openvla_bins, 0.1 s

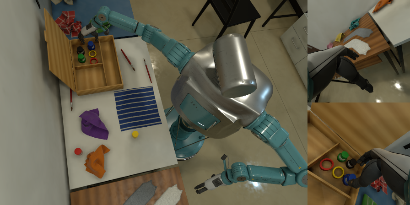R -395 -382 1352, -12 36 93, -97 15 -19, 63, tips 15 8 124, 21 86 126, 4 86 126. L 272 421 1150, -12 35 93, 83 -47 29, 96, tips 15 12 123, 21 -106 124, 4 -106 125. Base. Camera 1275, 12 -36 -92

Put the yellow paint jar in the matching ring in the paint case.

132 143 120 129 126 124 170 128 128 128 128 128 128 128 128 128 128 128 128 128 128 128 255 128 128 128 128 128 128 128 128 128 128 128 128
